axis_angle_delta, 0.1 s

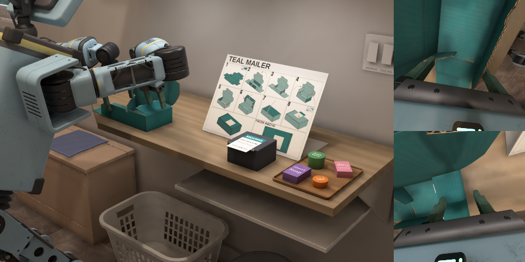R 547 -101 95, 27 0 -96, 0 -100 0, 64. L 530 99 61, 18 -2 -98, -98 0 -18, 110. Base. Camera -672 -1470 738, 67 64 -38, 68 -73 -2

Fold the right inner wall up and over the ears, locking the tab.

right position: 0.8 0.3 -1.7; rotation: 0.00 -1.00 0.00 7.0; gripper: 5.5
left position: -0.2 0.2 -1.5; rotation: 0.14 0.99 0.00 3.5
base: 0.0 0.0 0.0
